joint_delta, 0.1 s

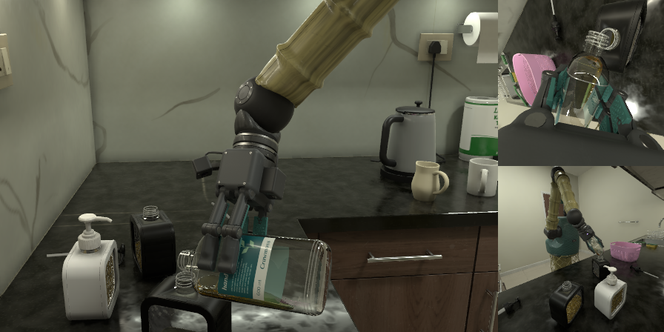R joints 155 -3 -14 115 -119 51 -19, 708 -204 163, 25 53 -81, -53 -63 -57, 53. Torso joints 542. Camera 750 376 455, -11 -96 -27, -99 11 0

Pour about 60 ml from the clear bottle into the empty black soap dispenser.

R500500500500500500500490
